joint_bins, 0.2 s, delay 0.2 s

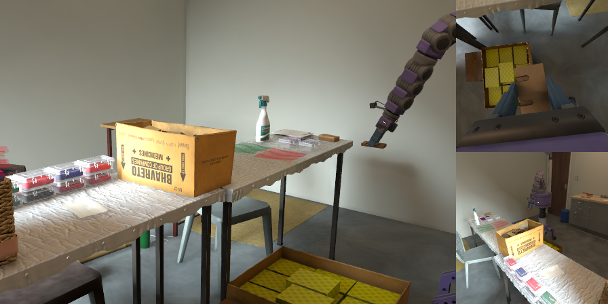R joints -21 16 -14 28 -22 -1 -113, 547 220 155, 43 0 -90, 0 -100 0, 57. Torso joints 181. Base. Camera 65 2248 555, 50 -84 -23, -85 -52 3

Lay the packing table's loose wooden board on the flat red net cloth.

128 128 128 128 128 128 128 129 128 159 113 128
